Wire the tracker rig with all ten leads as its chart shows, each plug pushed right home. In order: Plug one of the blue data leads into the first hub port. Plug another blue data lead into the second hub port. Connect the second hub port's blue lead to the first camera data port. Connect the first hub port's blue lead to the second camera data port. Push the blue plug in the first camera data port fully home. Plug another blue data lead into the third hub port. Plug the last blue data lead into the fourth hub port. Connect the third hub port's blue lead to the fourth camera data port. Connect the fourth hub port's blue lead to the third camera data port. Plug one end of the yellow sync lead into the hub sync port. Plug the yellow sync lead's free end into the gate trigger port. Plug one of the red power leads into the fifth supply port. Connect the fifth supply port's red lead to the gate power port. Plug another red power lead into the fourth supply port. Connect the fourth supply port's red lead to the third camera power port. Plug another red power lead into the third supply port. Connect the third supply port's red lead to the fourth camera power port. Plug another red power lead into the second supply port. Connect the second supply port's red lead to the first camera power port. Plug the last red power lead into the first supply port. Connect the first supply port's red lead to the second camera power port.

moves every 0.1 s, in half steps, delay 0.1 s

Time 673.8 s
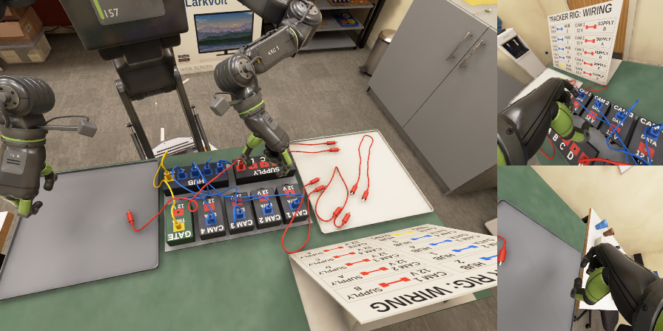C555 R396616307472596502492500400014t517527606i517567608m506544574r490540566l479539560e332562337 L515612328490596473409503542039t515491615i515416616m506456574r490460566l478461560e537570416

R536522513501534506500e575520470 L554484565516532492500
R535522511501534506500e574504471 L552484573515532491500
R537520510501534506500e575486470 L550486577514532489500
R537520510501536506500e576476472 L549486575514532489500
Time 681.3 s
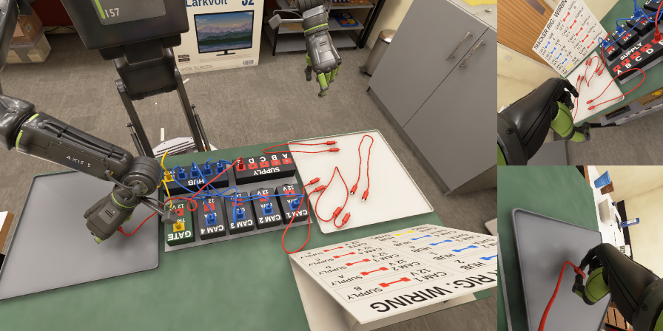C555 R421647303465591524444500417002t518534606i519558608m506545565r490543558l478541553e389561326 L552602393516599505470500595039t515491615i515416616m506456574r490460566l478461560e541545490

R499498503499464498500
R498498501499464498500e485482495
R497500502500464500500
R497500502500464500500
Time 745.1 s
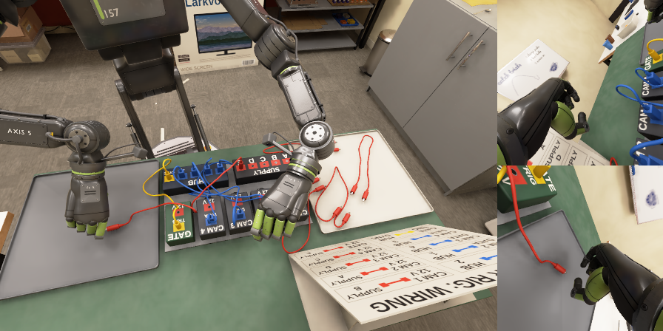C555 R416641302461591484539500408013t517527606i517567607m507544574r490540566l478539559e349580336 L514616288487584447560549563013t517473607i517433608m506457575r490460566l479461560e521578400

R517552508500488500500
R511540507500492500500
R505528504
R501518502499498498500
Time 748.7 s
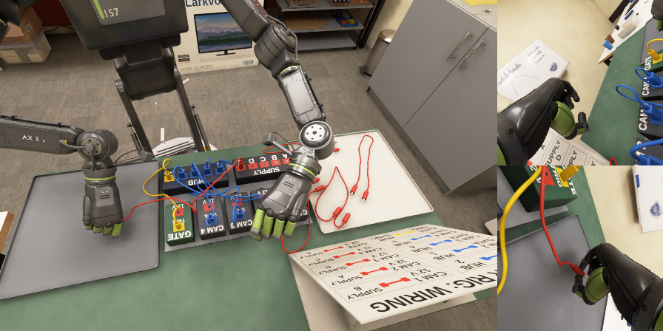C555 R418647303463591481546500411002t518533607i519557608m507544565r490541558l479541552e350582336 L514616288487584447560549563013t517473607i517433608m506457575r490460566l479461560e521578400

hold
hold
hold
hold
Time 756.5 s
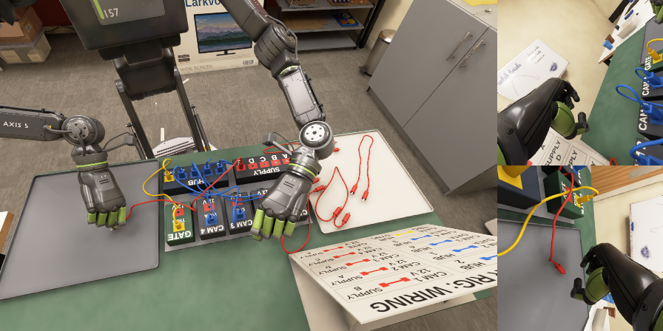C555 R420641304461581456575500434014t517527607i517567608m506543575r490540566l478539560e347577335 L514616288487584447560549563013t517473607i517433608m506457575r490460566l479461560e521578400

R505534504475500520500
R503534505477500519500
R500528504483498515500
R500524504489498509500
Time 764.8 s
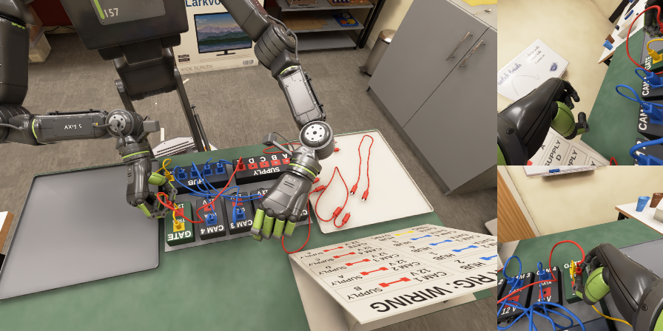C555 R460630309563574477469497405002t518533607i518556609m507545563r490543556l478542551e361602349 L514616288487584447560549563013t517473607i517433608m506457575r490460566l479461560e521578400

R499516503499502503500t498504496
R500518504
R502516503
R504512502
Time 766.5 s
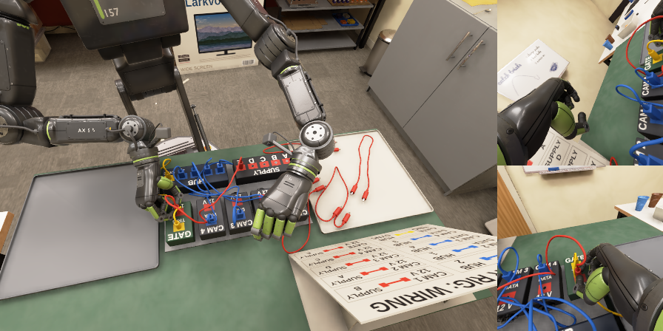C555 R462636310560575474467494406002t516534606i518556609m507545563r490543556l478542551e365605351 L514616289487584447560549563013t517473607i517433608m506457575r490460566l479461560e521578400

Rt500506496i503488493
R499506503t500508495i503486492
Rt500509494i503485491
Rt500511493i503484489
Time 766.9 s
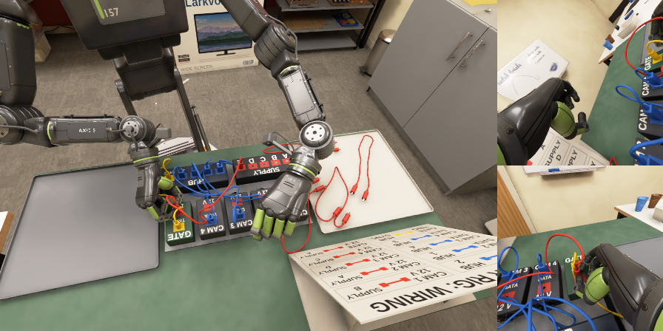C555 R462637310560575474467494406002t517534606i518555609m507545563r490543556l478542551e365605351 L514616289487584447560549563013t517473607i517433608m506457575r490460566l479461560e521578400

hold
R499504503i503484490
R498500501i502485490
R498498501e500494493
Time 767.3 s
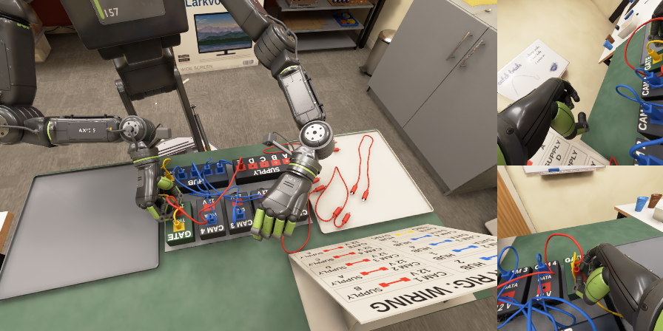C555 R462637310560575474467494406001t517534606i519556609m507545563r490543556l478542551e365605351 L514616289487584447560549563013t517473607i517433608m506457575r490460566l479461560e521578400

R498498504i503484489
R496498505t501508494i503485490
R494500506502498499500t500504496i502489493m500501499
R495500503t500502497i502491494
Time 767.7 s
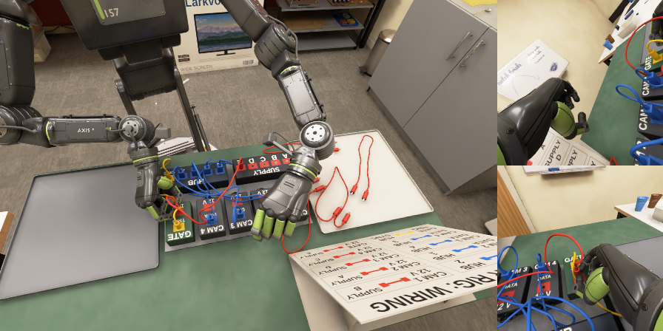C555 R462637310560576475468494406001t517534606i519555609m507545563r490543556l478542551e364605350 L514616288487584447560549563013t517473607i517433608m506457575r490460566l479461560e521578400

hold
R499500503501500502500
hold
hold
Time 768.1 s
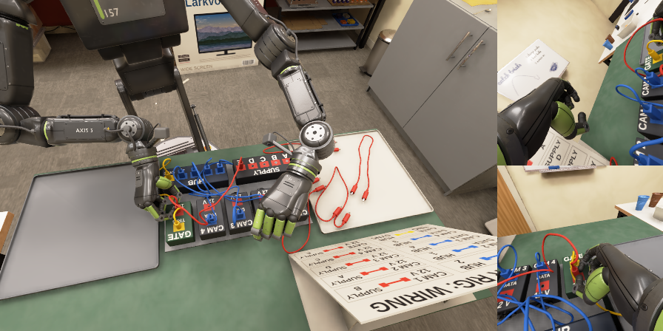C555 R461637310560576476468495405002t517533606i521555609m507546562r490543556l478542551e364605350 L514616289487584447560549563013t517473607i517433608m506457575r490460566l479461560e521578400

Rt500502499i500492495
Rt500501499i500496498
Rt500499500i500501500
Rt500497500i501503500
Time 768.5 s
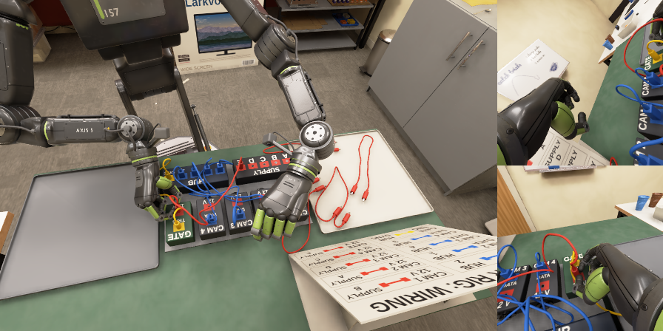C555 R461637310560576476468495405002t517533606i520555609m507546562r490543556l478542551e364605350 L514616289487584447560549563013t517473607i517433608m506457575r490460566l479461560e521578400

Rt500495501i500505500
Rt500494501i499509500m500499503r500499502l500499502
Rt500498500i498507499m500499506r500499504l500499503
Rt500501499r500498507l501498506
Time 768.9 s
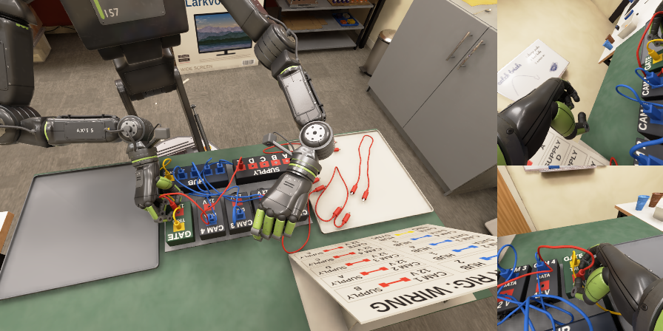C555 R461637310560576476468495405012t517527607i520563609m507545565r490542558l478541552e364605350 L514616288487584447560549563013t517473607i517433608m506457575r490460566l479461560e521578400

Ri498501499m500500506l500499504
R498496501r500500504
Rt500501500m500500504r500500502l500500502
R500496500m500500504r500500502
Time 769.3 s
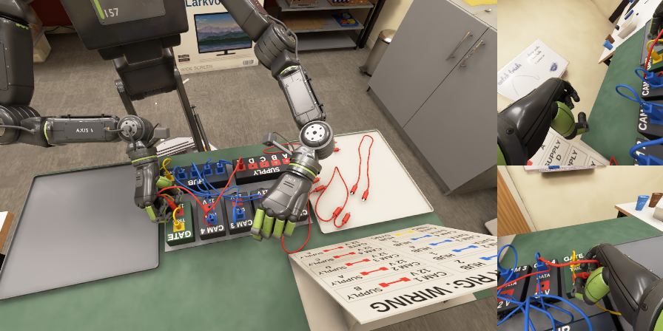C555 R461637310560576476468495405011t517529606i518564608m507545570r490541563l478540556e364605350 L514616289487584447560549563013t517473607i517433608m506457575r490460566l479461560e521578400

R504496500t500501500m499500505
R507496500t500502500m499500505r500500502l501500501
R509496499m500499503r500499501
R506496499t500501500m500499500l500500501
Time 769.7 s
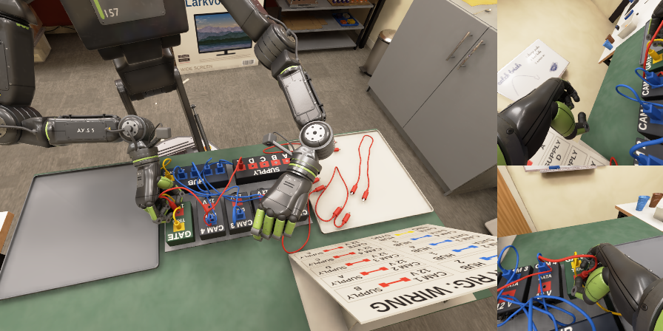C555 R462637310560576476468495405009t517530606i518565608m506544576r490541565l479540558e364605350 L514616289487584447560549563013t517473607i517433608m506457575r490460566l479461560e521578400

R504496500t500499500
Rm500500498l500499501
R501498502
hold
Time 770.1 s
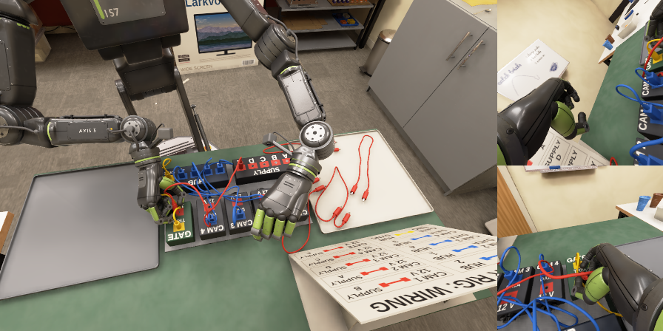C555 R463636310560576476468495405009t517530607i518564608m506543575r490540566l478539559e366605350 L514616288487584447560549563013t517473607i517433608m506457575r490460566l479461560e521578400

hold
hold
R497498502500506500500
R497498502501514502500
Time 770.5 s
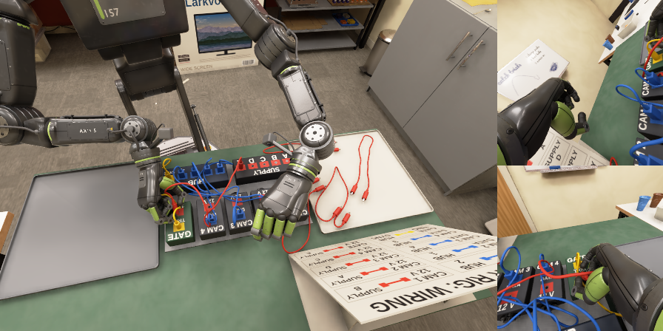C555 R463636310560576475466495406010t517529606i518564608m506544574r490540566l478539559e366605350 L514616288487584447560549563013t517473607i517433608m506457575r490460566l479461560e521578400

R497498502502522503500
R496498505505530504500
R494498506506536506500e551510511
R496498505505536504500e555508509
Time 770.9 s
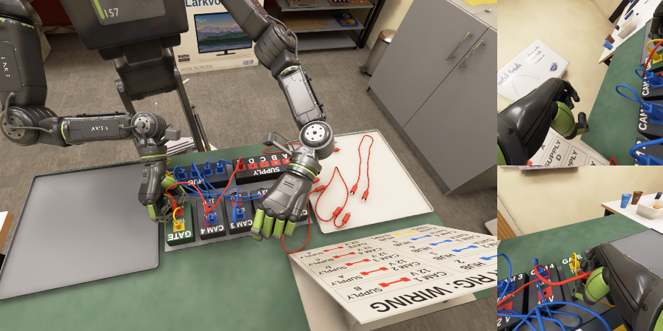C555 R462636310551579466447497415010t517529607i518564608m506544574r490540566l478539559e375608353 L514616289487584447560549563013t517473607i517433608m506457575r490460566l479461560e521578400

R498498504504536502500
R496498505504538502500
R496498505503538501500
R497500507503536501500
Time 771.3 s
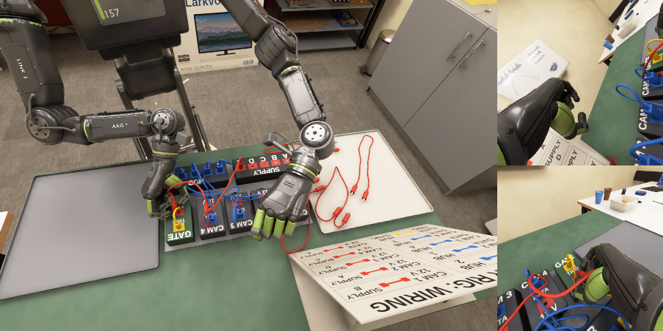C555 R461637310539580455426499433010t517529607i518564608m506544574r490540566l478539559e386609356 L514616289487584447560549563013t517473607i517433608m506457575r490460566l479461560e521578400

R496500505503536501500
R498498504502534499500
R498498504499526498500e536492506
R498498504500518500500
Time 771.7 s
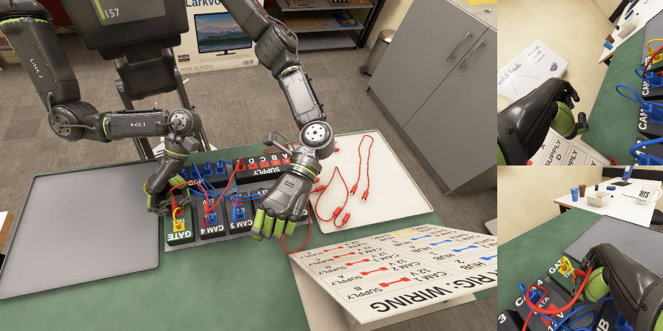C555 R460637311529581449413500451010t517529607i518564608m506544574r490540566l478539559e394610359 L514616289487584447560549563013t517473607i517433608m506457575r490460566l479461560e521578400

hold
R498498501500502500500
hold
hold
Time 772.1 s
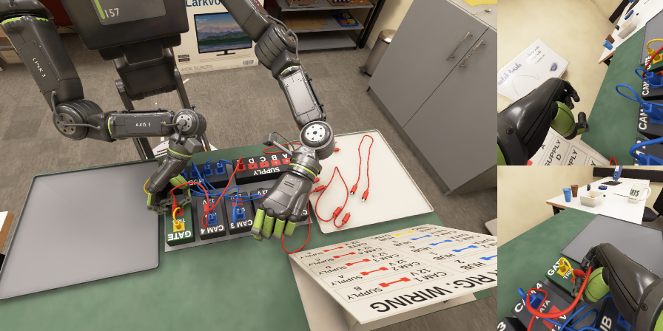C555 R460637311525581447410500456010t517529607i518564608m506544574r490540566l478539559e397609360 L514616289487584447560549563013t517473607i517433608m506457575r490460566l479461560e521578400

hold
hold
hold
R496498500
hold
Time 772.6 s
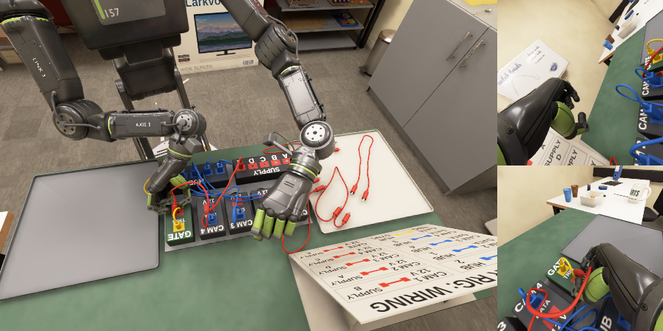C555 R460637311526581447410500456010t517529607i518564608m506544574r490540566l478539559e397609360 L514616289487584447560549563013t517473607i517433608m506457575r490460566l479461560e521578400

hold
hold
R497498499499514498500
R497498499496528498500
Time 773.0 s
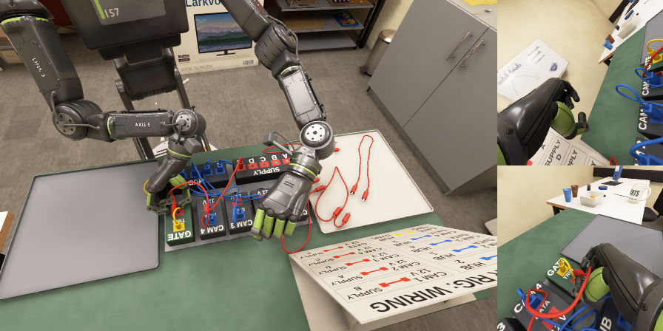C555 R460637311526581447410500456010t517529607i518564608m506544574r490540566l478539559e396609360 L514616289487584447560549563013t517473607i517433608m506457575r490460566l479461560e521578400

R499498498494532499500e552500534
R499500498494530499500e552504546
R499500503497518499500t500501500
R498498504
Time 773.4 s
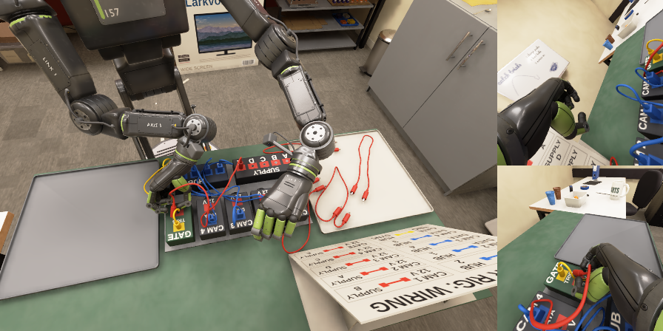C555 R459637310514579440403500477010t517529607i518564608m506544574r490540566l478539559e406609366 L514616289487584447560549563013t517473607i517433608m506457575r490460566l479461560e521578400

R496498500
hold
hold
Rt501500500
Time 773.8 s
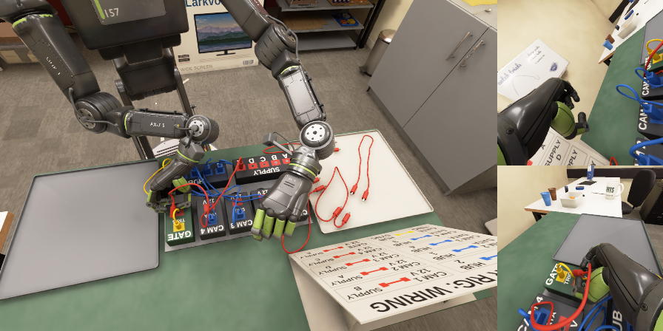C555 R459637310513579440402500479009t517530607i518564608m506544574r490540566l478539559e406609367 L514616289487584447560549563013t517473607i517433608m506457575r490460566l479461560e521578400

hold
hold
R501498497
R500498493
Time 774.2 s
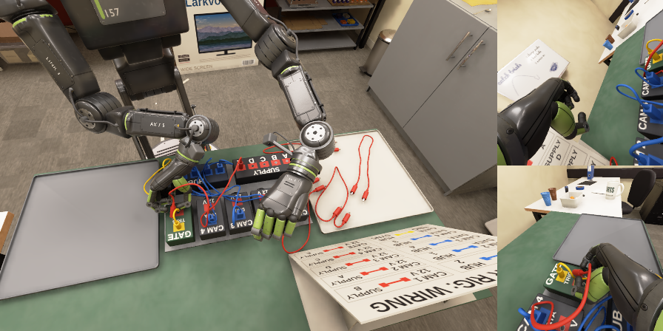C555 R459637310513579440402500479009t518530607i518564608m506544574r490540566l478539559e406609367 L514616289487584447560549563013t517473607i517433608m506457575r490460566l479461560e521578400

R501496494
hold
hold
hold
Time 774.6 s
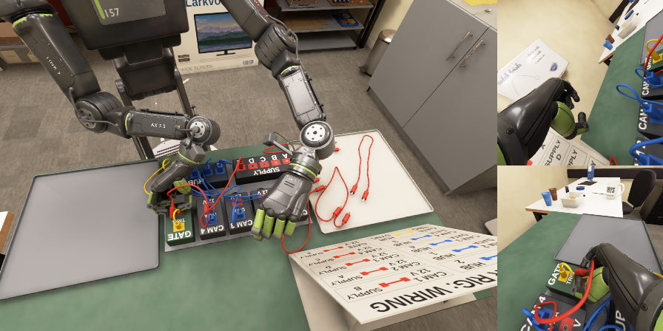C555 R460637309513579440402500479009t518530606i518564608m506544574r490540566l478539559e407608367 L514616289487584447560549563013t517473607i517433608m506457575r490460566l479461560e521578400

R497498499t500505500i501495500
Re501494490
Ri501495500
R496498500i500495500
Rt500499499i500498499
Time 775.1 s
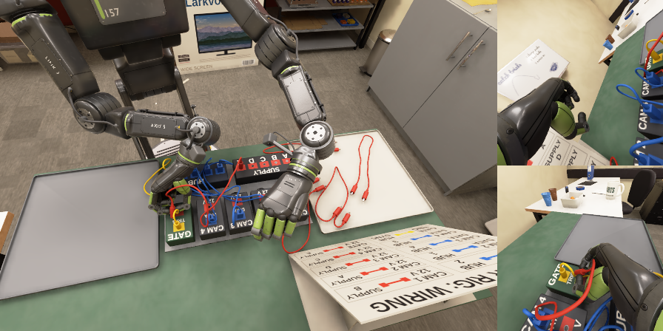C555 R460637308513579440402500479003t517534607i519560608m506543574r490540566l478539559e407608366 L514616289487584447560549563013t517473607i517433608m506457575r490460566l479461560e521578400

Rt501503497i501494497m500500498r500501498l501501498
Rt501508495i502491494m500500497r500500497
Rt501509496i501490495m500500497l501500497
Ri501491495m500500497r500500497l500500498
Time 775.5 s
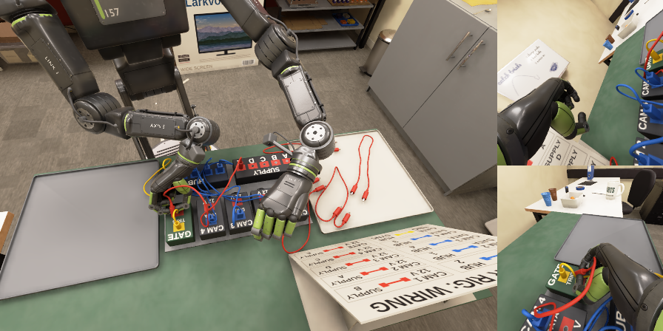C555 R460637309513579440402500479001t518535605i519558608m506544572r490540564l479540558e407608366 L514616289487584447560549563013t517473607i517433608m506457575r490460566l479461560e521578400

Rt501508497m500500497r500500497l500500498
Rm500500497r500500497l500500498
Rt501509496i502490495m500500497r500500497l501501498
hold
Rm500500497r500501497l500501498
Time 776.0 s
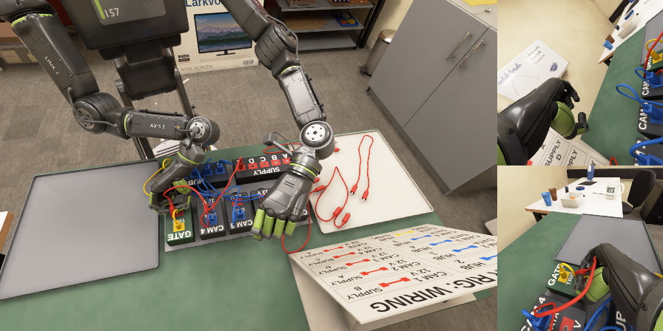C555 R460637309513579440402500479001t517535605i518558608m506544567r490540559l479540554e407608366 L514616289487584447560549563013t517473607i517433608m506457575r490460566l479461560e521578400

hold
Rm500500497l500500498
hold
Rm500501498r499501499l500501499
hold
Rt501511495i502488493
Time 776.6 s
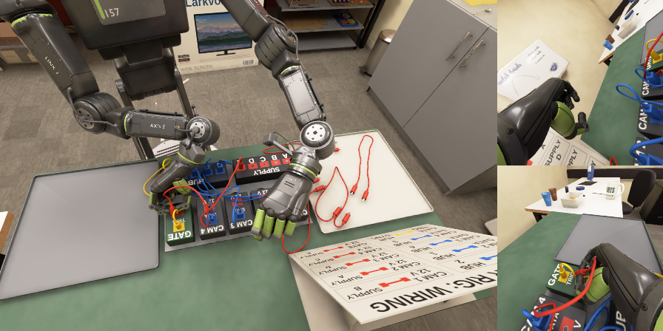C555 R460637309513579440402500479001t517535605i518558608m506544563r490541557l478541552e407608366 L514616289487584447560549563013t517473607i517433608m506457575r490460566l479461560e521578400

R497496499t502514493i503485491r500502499
R497492499t502515492
R496488500i503484490e503502505
R496486500503496501500e501506509
